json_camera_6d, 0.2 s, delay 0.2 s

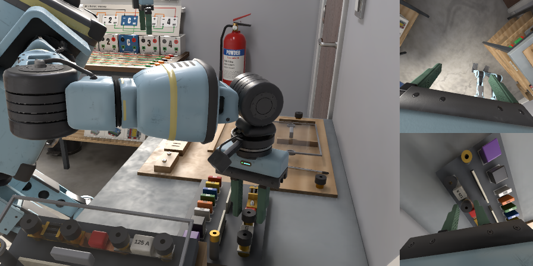R 87 138 677, 1 92 39, -87 -18 46, 34. L -209 -403 1490, 0 92 39, 32 37 -87, 110. Base. Camera 1255, 0 -92 -39
{"right": {"position": [0.087, 0.138, 0.677], "rotation": [-0.491, 0.345, -0.800, -0.871, -0.183, 0.456], "gripper": 0.034}, "left": {"position": [-0.209, -0.403, 1.490], "rotation": [0.947, -0.125, 0.295, 0.320, 0.369, -0.873], "gripper": 0.110}, "base": [0.000, 0.000, 0.000]}

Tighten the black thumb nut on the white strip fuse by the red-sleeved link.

{"right": {"position": [0.087, 0.140, 0.676], "rotation": [0.372, 0.358, -0.857, -0.928, 0.146, -0.342], "gripper": 0.034}, "left": {"position": [-0.209, -0.403, 1.490], "rotation": [0.947, -0.125, 0.295, 0.321, 0.369, -0.872], "gripper": 0.110}, "base": [0.000, 0.000, 0.000]}
